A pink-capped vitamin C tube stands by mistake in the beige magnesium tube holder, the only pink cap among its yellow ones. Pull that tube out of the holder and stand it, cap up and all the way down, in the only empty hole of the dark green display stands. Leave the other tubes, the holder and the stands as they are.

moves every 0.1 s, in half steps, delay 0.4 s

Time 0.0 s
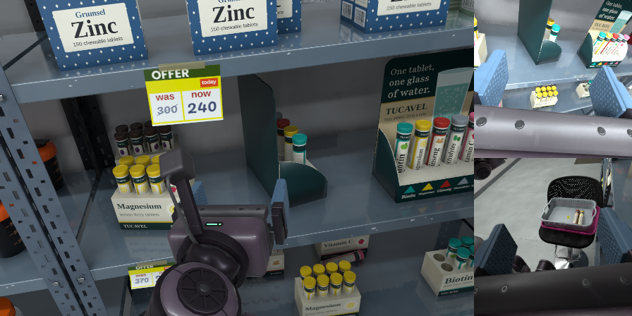C532 R635582378409507459459496591094e739601341 L500573341522507597597489478094e558594250

hold
R500504500e510498508 L500506500e496496489
R500518500e522502521 L500518500e489498471
R500536500e531512527 L500536500e483504462
R500550500e529520525 L500550500e486514464
R500556500e526524522 L500556500e489518470
R500552500e522526521 L500552500e490520475
R502538500e520526523 L500538500e486518476
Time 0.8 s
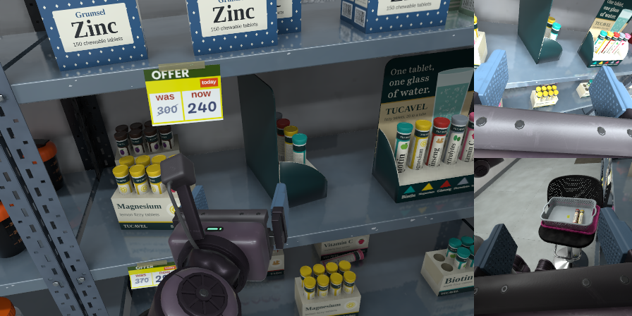C532 R635585378409507459459496591094e742602344 L500577341522507597597489478094e556594246

R502518500e519514525 L500518498e486508480
R500504500e511502516 Le492498487
hold
hold
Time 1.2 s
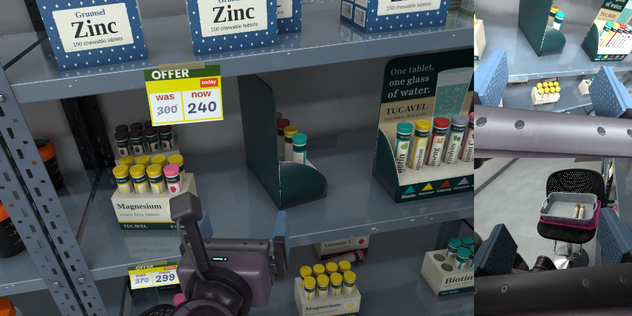C532 R635596378409507460459496591094e747607349 L500587341522507597597489478094e554598241

hold
L492492510503496495496
L481480520507490491490
L473472529510482486500
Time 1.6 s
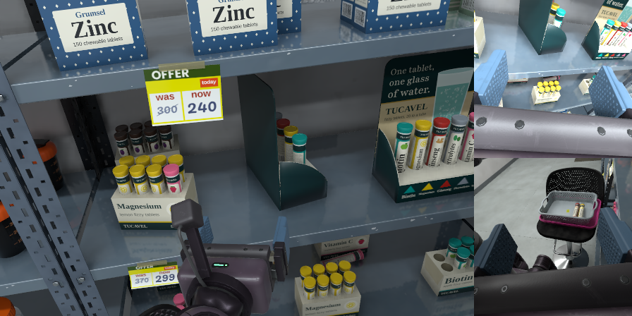C532 R635596378409507459459496591094e749607351 L500587341522507597597489478094e552598239

L467470534511476484485
L466470536511472484500
L463472535511468484494
L463478533511466484500
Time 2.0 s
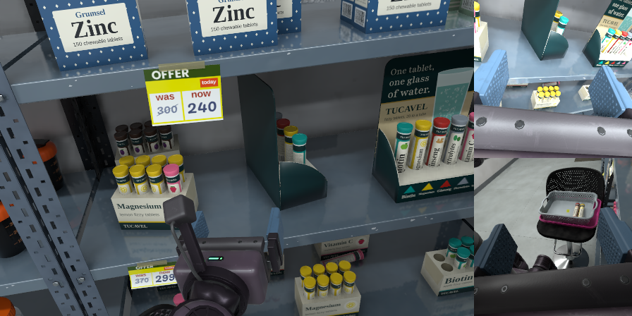C532 R635596378409507459459496591094e749607351 L496584344516502599598485484084e551599241

L463482535511466484494
L462488537510466486500
L456494540510466488491
L450506549509466494500
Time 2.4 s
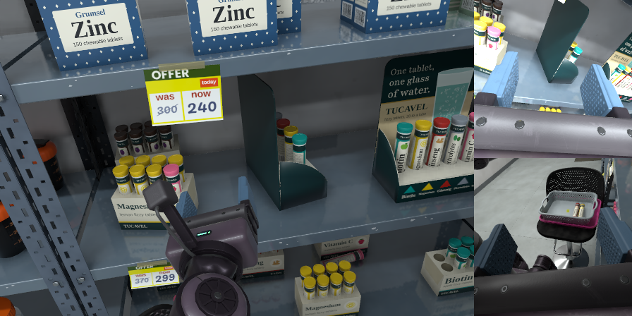C532 R635596378409507459459496591094e749607351 L489578351495494600596474503072e550602245

L443518559506468499490
L450530564501476504500e391424501
L460540560495482509500e383410504
L468548558490486512490e396420522
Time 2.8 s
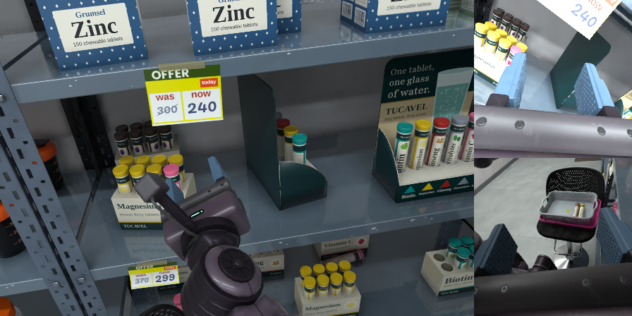C532 R635596378409507459459496591094e749607351 L480577360471488595591465523057e543601248

L469558568482484513500
L475564579476480516500
L482566580473478517500
L489560575472476515500
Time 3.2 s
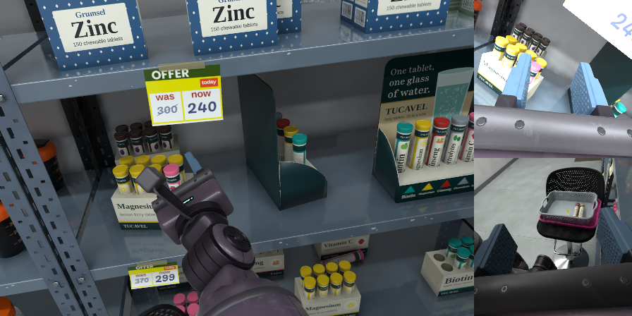C532 R635596378409507460459496591094e749607351 L472584373458487590588470537037e523587252

L495550566474478513500
L500542557477480510500
L501532542483484507500
L501520528489488504500
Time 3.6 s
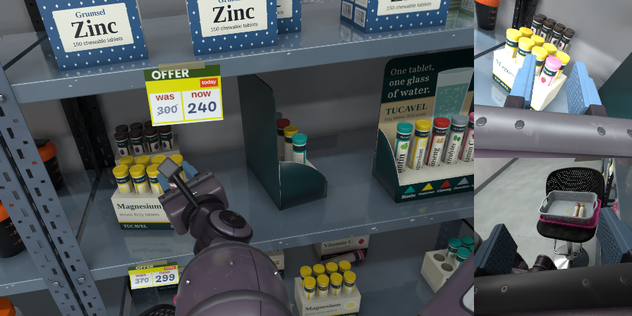C532 R635596378409507460459496591094e749607351 L468597389446497584584487553037e507579267

L502510514e492496522
Le493492507
L500500500498500500500
hold
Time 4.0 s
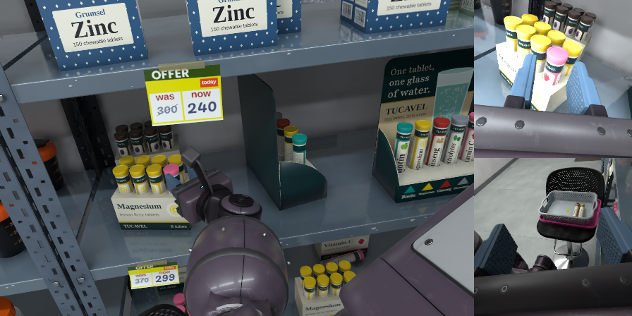C532 R635596378409507460459496591094e749607351 L468604399437503577577499563037e504580280

hold
L493512516500496498500
L487526529497492496500
L480540538495488495500
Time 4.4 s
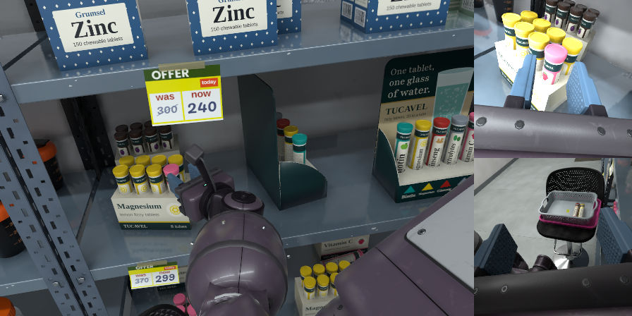C532 R635596378409507459459496591094e749607351 L468604399436504577577500564037e502578281

L478544536495486493500
L479532530495488495500
L480516524
L481506520
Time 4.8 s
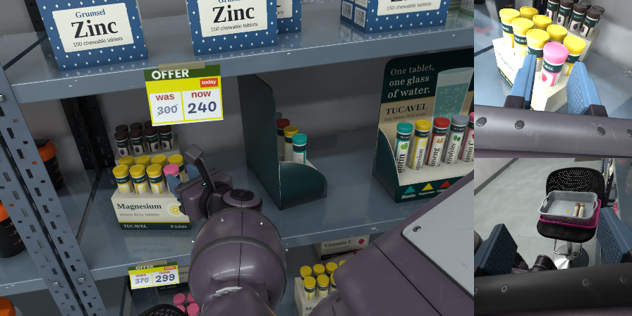C532 R635596378409507459459496591094e749607351 L466609404433507574574500568037e504582287

L483504517
hold
L496500503
hold
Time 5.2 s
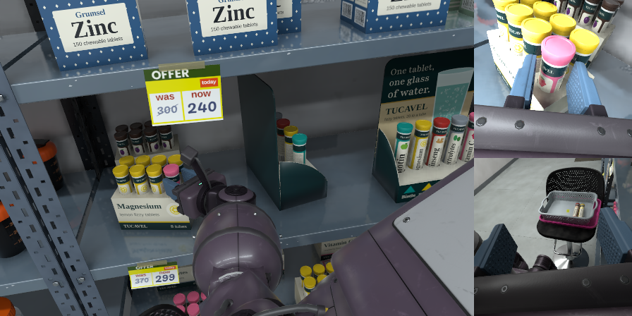C532 R635596378409507459459496591094e749607351 L461613410429510570570500571037e505586295

L500498500500500500463
hold
hold
hold
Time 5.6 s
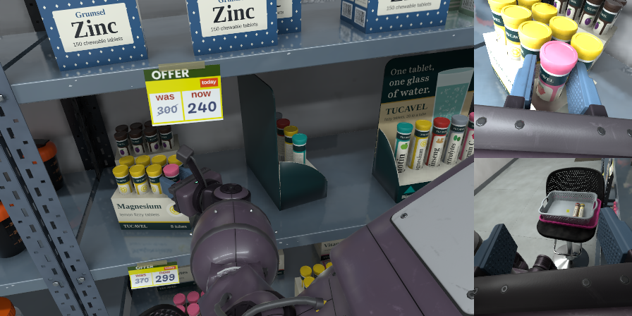C532 R635596378409507459459496591094e749607351 L460614411429510570570500571037e505586296

hold
hold
L500490500
L500472500
L500448500e479466494
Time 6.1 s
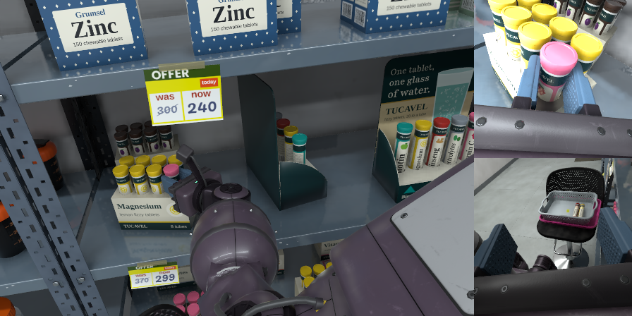C532 R635596378409507459459496591094e749607351 L460614411429510570570500571028e505586296

L500430500e472454491
L500424498e472450491
L500426498e474452492
L498434500e479458496
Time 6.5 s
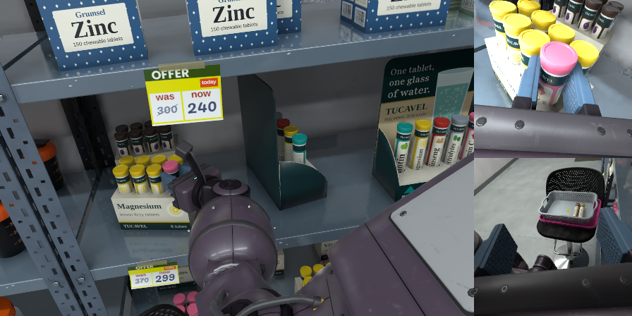C532 R635596378409507459459496591094e749607351 L460608411429510570570500571028e503583295

L498450500e483468497
L500468500e489480498
hold
hold
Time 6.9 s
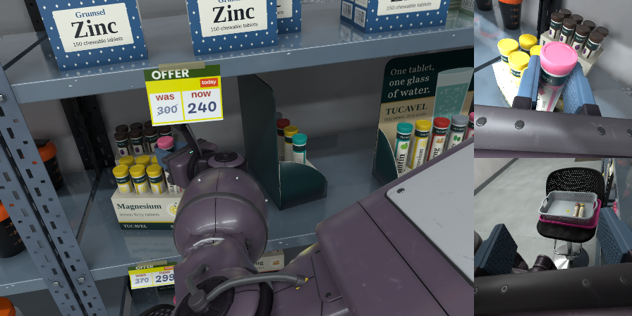C532 R635596378409507459459496591094e749607350 L460594411429510570570500571028e497573294

L500500500
hold
L510498500500496500500
L531498503500488500500
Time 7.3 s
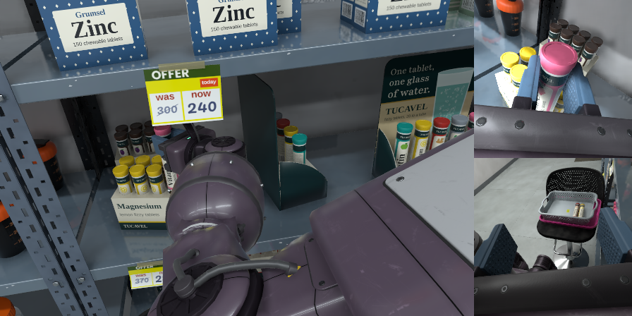C532 R635596378409507459459496591094e749608351 L460590411429510570570500571028e496570293

L560498506500482500500
L585498510500480500500e520542533
L602498502e521538525
L612500489500502500500e516526497
L615502472500516500500e509514472
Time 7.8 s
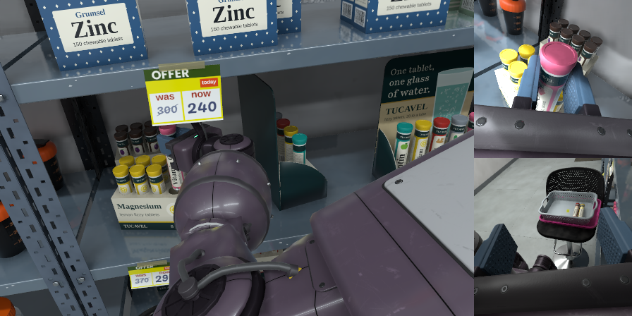C532 R635596378409507459459496591094e749608351 L466589411424510565565500576028e498574296

L613502464500524500500e505504457
R500500500 L613502464500524500500e508508462
L615500474500518500500e515522483
L617498484e526542510
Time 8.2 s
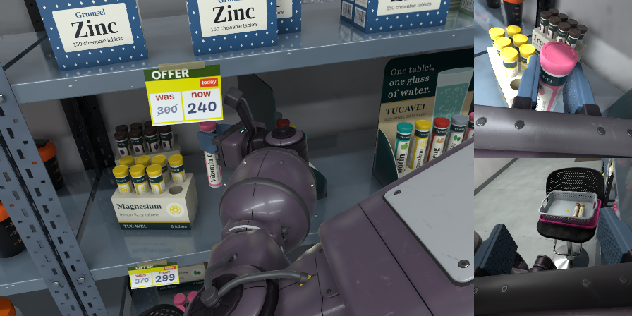C532 R635596378409507459459496591094e749607350 L488589409424511564564500576028e501579296

L619496497e536558534
L617498508502496500500e549570558
L615498520502492500500e560576577
L608498538500488500500e572574597
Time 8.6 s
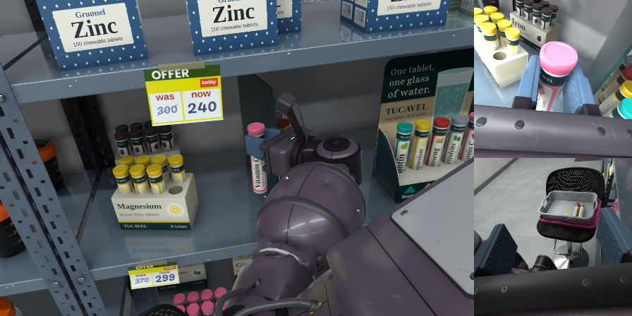C532 R635596378409507459459496591094e749608351 L511589403432511573573500568028e504584292

L597498558500486500500e579564612
L573500579500484500500e576546619
L544504598500486500500e567526616
L515506609500488500500e551506605
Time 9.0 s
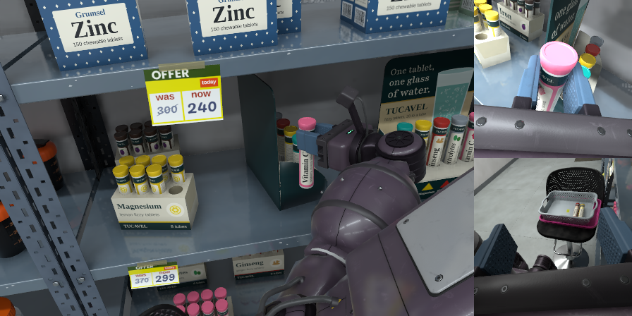C532 R635596378409507459459496591094e749607351 L535588407429511569570499572028e516599307

L491506613500490500500e537490593
L472506608e522480577
L463508600500500500500e511478561
L464508582500504500500e504478544
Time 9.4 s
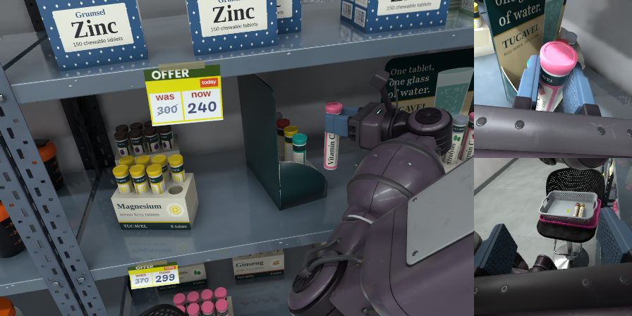C532 R635596378409507459459496591094e749608351 L545589425422510561562500579028e530605330

L470506558e499482529
L480502534500504500500
L488502514
hold
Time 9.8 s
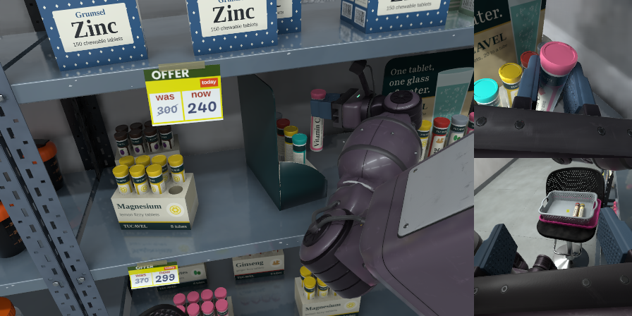C532 R635596378409507460459496591094e749608351 L540591446420510560560500580028e534601344

hold
hold
hold
L486500515
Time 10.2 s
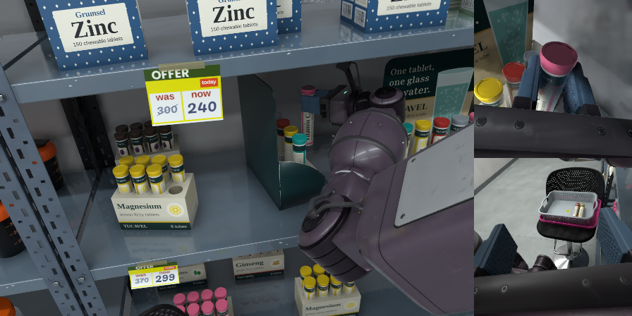C532 R635596378409507459459496591094e749607351 L537591451421510561561500579028e533599347

L471502533500498500500
L454504553502494500500e505478538
L444504563500488502500e511472549
L437500560500480502500e519468560
L439498547500472500500e529468562
